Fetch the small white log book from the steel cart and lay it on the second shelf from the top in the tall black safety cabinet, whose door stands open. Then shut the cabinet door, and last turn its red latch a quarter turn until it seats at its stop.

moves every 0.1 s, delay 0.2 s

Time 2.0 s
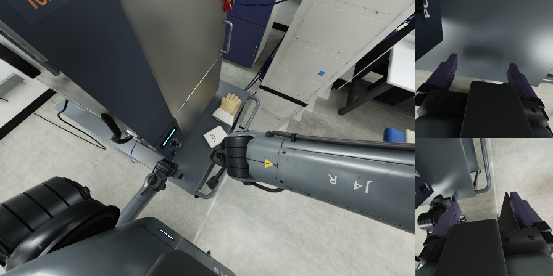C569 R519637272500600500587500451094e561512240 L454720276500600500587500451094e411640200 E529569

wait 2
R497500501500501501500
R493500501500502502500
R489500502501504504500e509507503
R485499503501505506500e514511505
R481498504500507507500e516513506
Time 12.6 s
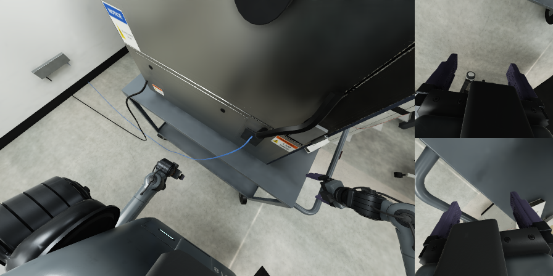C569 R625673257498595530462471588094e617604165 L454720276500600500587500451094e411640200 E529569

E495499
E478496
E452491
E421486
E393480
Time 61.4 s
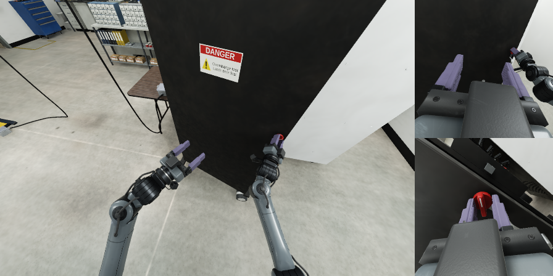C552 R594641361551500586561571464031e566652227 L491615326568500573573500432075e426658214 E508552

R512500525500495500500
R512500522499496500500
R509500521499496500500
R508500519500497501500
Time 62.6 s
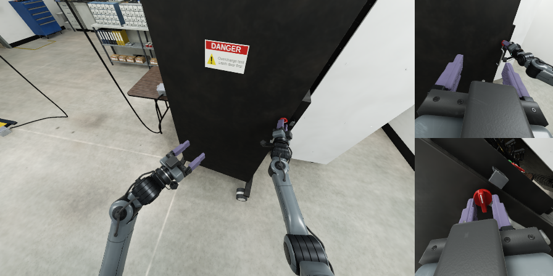C552 R607641387537500593566571474031e575638246 L491615326568500573573500432075e426658214 E508552

hold
hold
R501500502
R502500505
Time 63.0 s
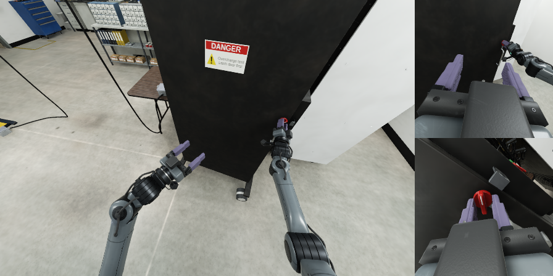C552 R607641388536500593566571475031e575638247 L491615326568500573573500432075e426658214 E508552

R502500506
R502500505
R500500500
hold
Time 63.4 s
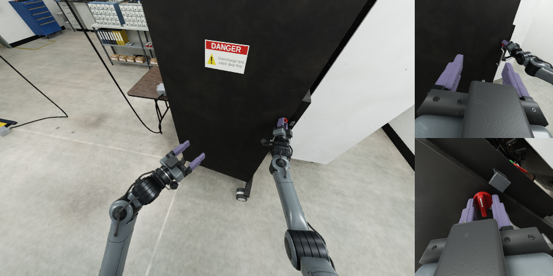C552 R608641389536500593566571475031e575636249 L491615326568500573573500432075e426658214 E508552

hold
hold
hold
hold
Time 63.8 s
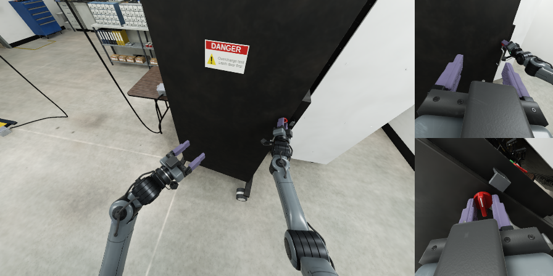C552 R608641389536500593566571475031e575636249 L491615326568500573573500432075e426658214 E508552

R500501500500500500469
hold
hold
hold
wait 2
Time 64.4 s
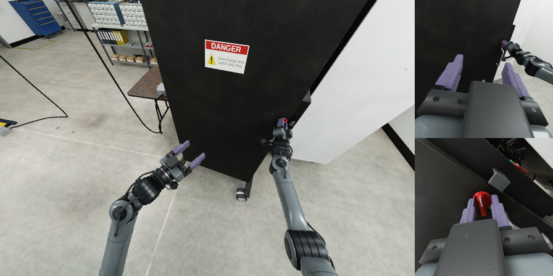C552 R608641389536500593566571475021e575636249 L491615326568500573573500432075e426658214 E508552

hold
hold
R501501500499500498500
R501501500495500488500
R501501500491500478500
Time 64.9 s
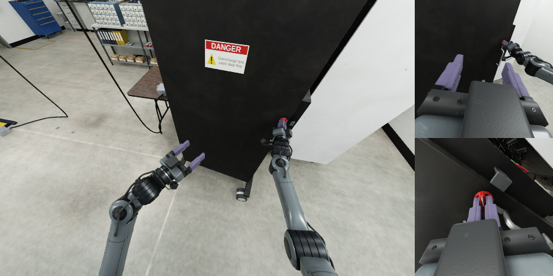C552 R607640389536500593566570475010e575636249 L491615326568500573573500432075e426658214 E508552

R501501500488500470500
R501501500485500464500
R501501500485500462500
R501501500485500463500
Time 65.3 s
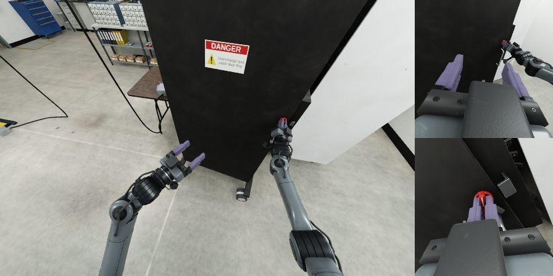C552 R608641389536500593587537466010e579635249 L491615326568500573573500432075e426658214 E508552

R500501500485500464500
R500501500486500467500
R500501501488500471500
R500501501490500475500
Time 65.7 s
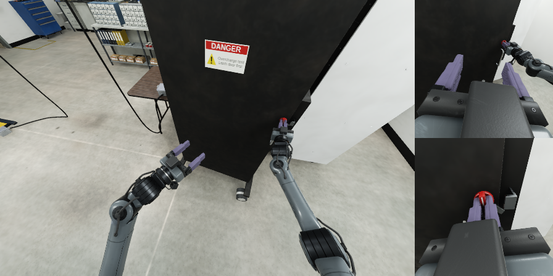C552 R608641389536499593591477465010e586633249 L491615326568500573573500432075e426658214 E508552

R499501501492500480500e510492502
R499501501493500485500
R499501501495500488500
R499501501495500490500
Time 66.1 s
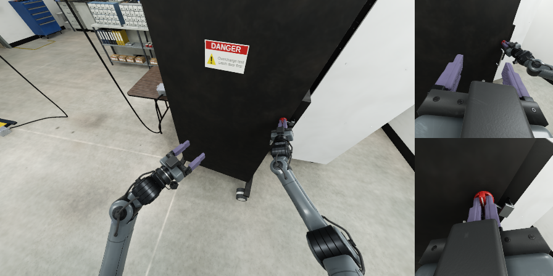C552 R608640389536500593574439471010e591629250 L491615326568500573573500432075e426658214 E508552

R499501501496500491500
R499501501496500492500
R499501501497500492500
R500500500500500500500
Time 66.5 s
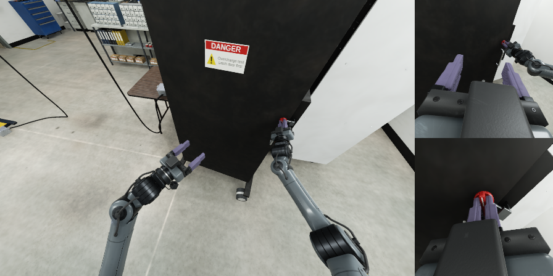C552 R608640389536500593566429474010e593628250 L491615326568500573573500432075e426658214 E508552

R500500500501500503500
hold
hold
hold
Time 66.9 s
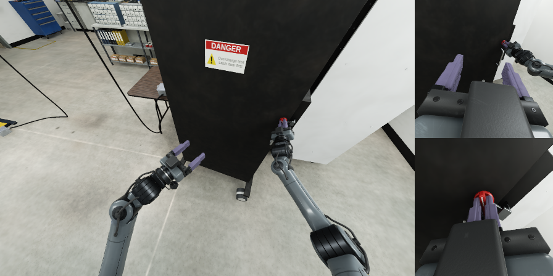C552 R608640389536500593566429475010e593628250 L491615326568500573573500432075e426658214 E508552

R499500500500500500518
hold
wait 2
R500500499
R497500492
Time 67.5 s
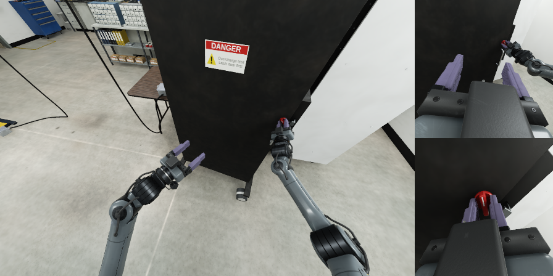C552 R608641389536500593566429475028e593628250 L491615326568500573573500432075e426658214 E508552

R494500483500500500540
R492501476500500499540
R490501473500500499533
R487502467
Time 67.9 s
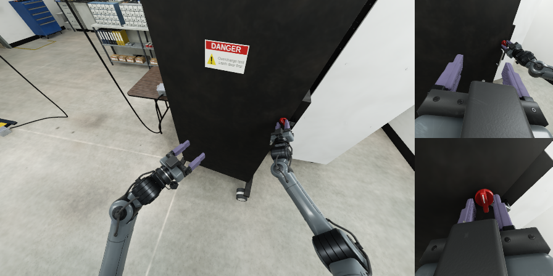C552 R606640385536500593566429475042e595630246 L491615326568500573573500432075e426658214 E508552

R485504460
R484505457e515509469
R484504458e513507472
R487503466e509506478
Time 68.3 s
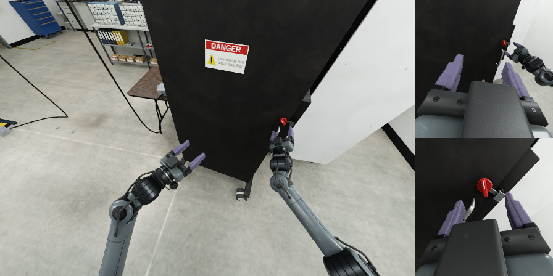C552 R601641370536500593565429475075e602635234 L491615326568500573573500432075e426658214 E508552

R490503476
R495501488
hold
R500500500
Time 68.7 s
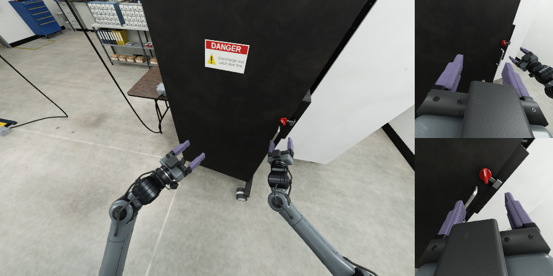C552 R595643355536500593565429475075e606638224 L491615326568500573573500432075e426658215 E508552

hold
R500500500
hold
hold
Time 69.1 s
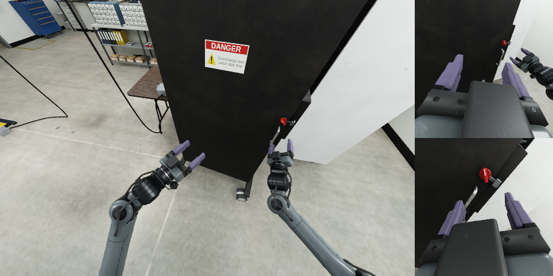C552 R595643354536500593565429475075e606638223 L491615326568500573573500432075e426658215 E508552

hold
hold
hold
hold
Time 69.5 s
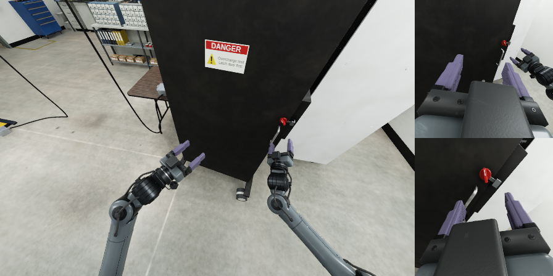C552 R595643354536500593565429475075e606638223 L491615326568500573573500432075e426658214 E508552

hold
hold
hold
hold
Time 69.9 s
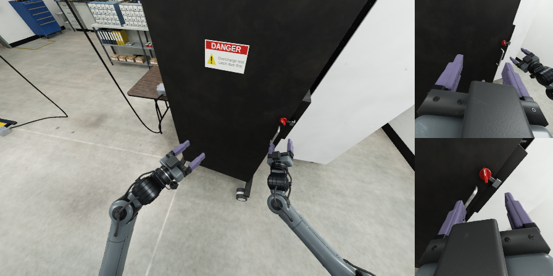C552 R595643354536500593565429475075e606638223 L491615326568500573573500432075e426658214 E508552

done
